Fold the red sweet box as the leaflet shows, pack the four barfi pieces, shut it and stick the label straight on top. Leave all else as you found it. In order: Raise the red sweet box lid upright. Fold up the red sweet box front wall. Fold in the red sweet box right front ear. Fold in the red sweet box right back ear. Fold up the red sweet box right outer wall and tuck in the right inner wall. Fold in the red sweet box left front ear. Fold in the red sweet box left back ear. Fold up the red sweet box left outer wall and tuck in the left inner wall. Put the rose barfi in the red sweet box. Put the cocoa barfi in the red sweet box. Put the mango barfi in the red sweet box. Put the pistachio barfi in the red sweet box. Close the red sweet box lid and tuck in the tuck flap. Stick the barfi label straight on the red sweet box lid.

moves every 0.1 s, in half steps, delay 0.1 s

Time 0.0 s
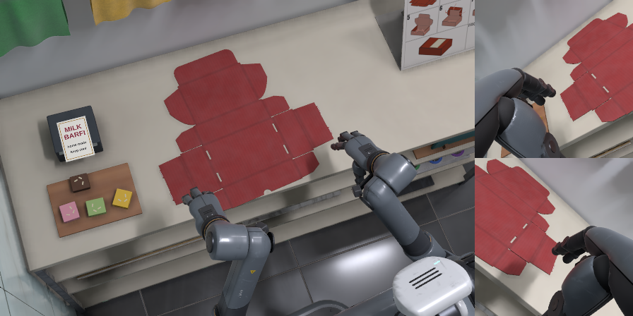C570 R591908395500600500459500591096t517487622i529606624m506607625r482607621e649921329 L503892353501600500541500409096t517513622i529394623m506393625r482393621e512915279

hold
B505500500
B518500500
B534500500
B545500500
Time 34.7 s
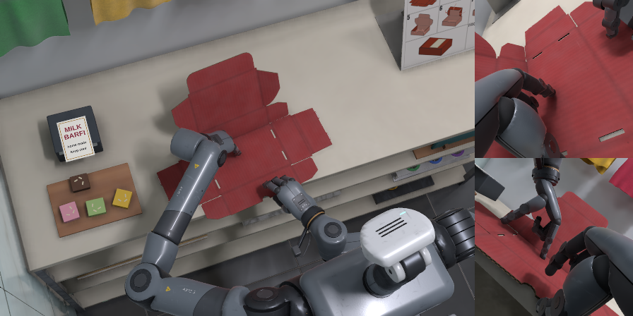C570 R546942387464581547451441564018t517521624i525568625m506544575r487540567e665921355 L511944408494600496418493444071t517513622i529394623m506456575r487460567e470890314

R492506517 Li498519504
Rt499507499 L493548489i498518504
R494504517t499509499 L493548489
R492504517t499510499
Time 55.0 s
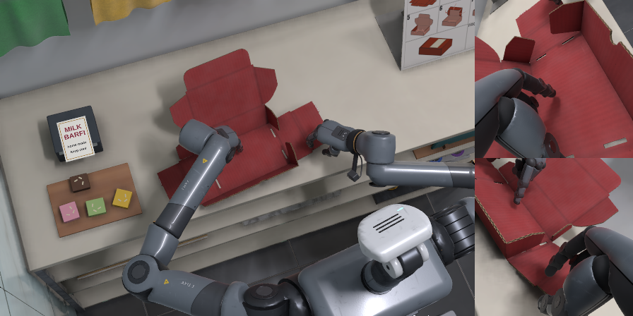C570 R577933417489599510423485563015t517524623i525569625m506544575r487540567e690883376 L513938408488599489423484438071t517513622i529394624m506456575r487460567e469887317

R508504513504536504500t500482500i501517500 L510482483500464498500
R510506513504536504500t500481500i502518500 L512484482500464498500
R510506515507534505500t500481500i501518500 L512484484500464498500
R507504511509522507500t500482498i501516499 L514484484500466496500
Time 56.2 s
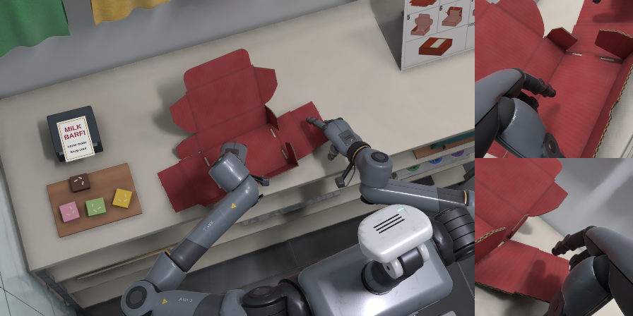C570 R580935424477592533456460581071t516487622i529605623m506544575r487540567e687901360 L523930395505599485492486401071t517513622i529394624m506456575r487460567e468892303

R503502506511502509500 L516502478498464496500
R503502506511502509500 L516502480500466498500
R503502506511502511500 L514508484500468498500
R502502504511504511500e496514470 L509530493500480500500e510516499
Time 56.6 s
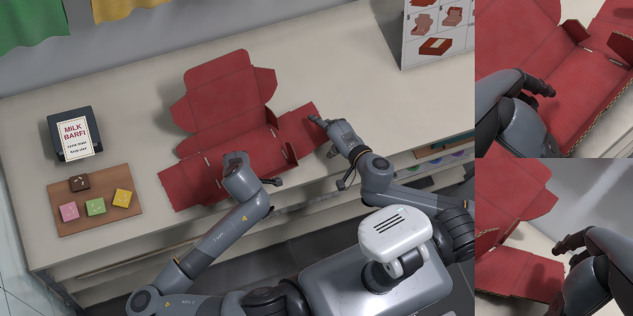C570 R581935425471587541461451578071t516487622i529605623m506544575r487540567e687904353 L526930390511599487518485403071t517513622i529394624m506456575r487460567e471897301

R502502504511504511500 L500552504e507512495
R505502505511502511500 L493550511e506510497
R505500505509502511500 L493536513e506508501
R504500504509504511500 L495522509500500500500
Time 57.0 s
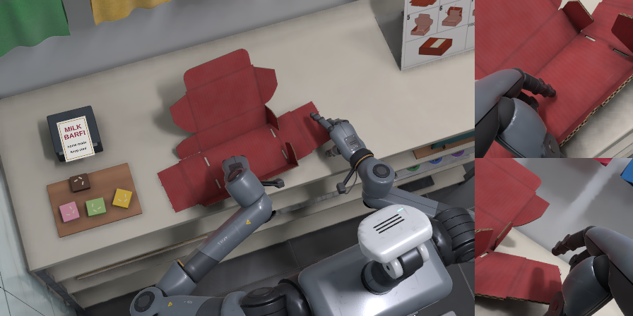C570 R581935426465580548467441574071t516487622i529605623m506544575r487540567e686907346 L526939391511598487524484404071t517513622i529394624m506456575r487460567e473900301

R505500505509502511500 L498518502
R500500520508502513500 L502522496
R496498535502502518500 L503528492
R495478529495502523500 L503538488
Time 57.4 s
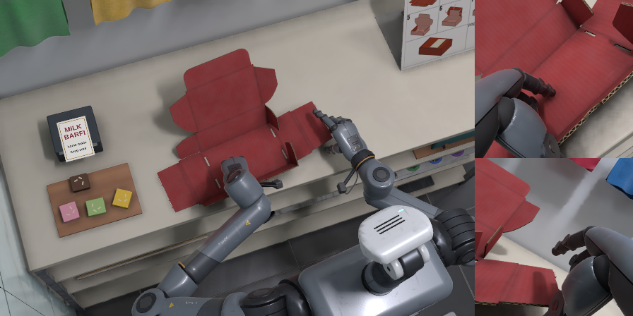C570 R581935429459574554474434571071t516487622i529605623m506544575r487540567e683911339 L526943392511599488524486404072t517513622i529393623m506456575r487460567e474901300

R500460516489504523500 L502546486494502499500i500503501
R501464510486508520500 L495544489490512499500
R497478508488510514500t501500500 L487540493486524498500i499508503
R495484509487510512500 L482538498484530498500i499511504
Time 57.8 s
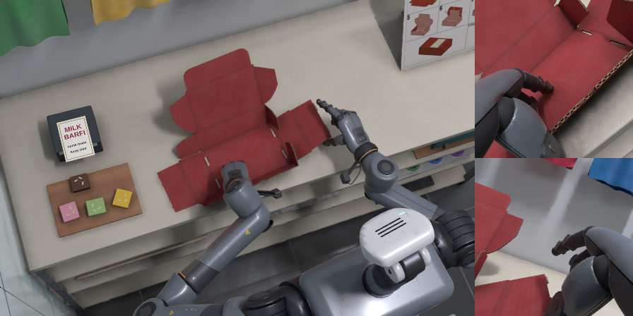C570 R581928432450570550486436576071t516487622i529605623m506544575r487540567e681912339 L526944390510599494521491403075t517513622i530387621m506456575r487460567e474901296

R495486509487508512500 L482538500482530500500i499512505
R493488511481506512500 L482538500482530500500i499514505
R490494515475502513500t500502501e509488539 L482538498482532500500i499514505
R486496516473500511500 L482538498480532500500i499515505
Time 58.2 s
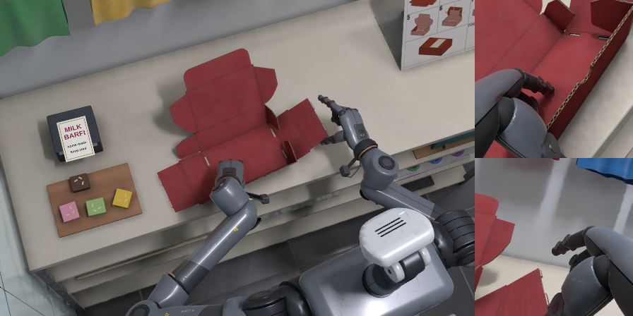C570 R580924432445571544498446584073t517485621i529605623m506544575r487540567e681913341 L522944391508599493497493400074t518514622i530389621m506456575r487460567e470896294

R486498516471500511500 L484536500480528502500i498516505
R480504520471494511500t501506502 L488536497480518502500i498517505
R475510525471488511500t502507503 Lt498499501i498518506
R471514528471486511500t503508503 Li498520506
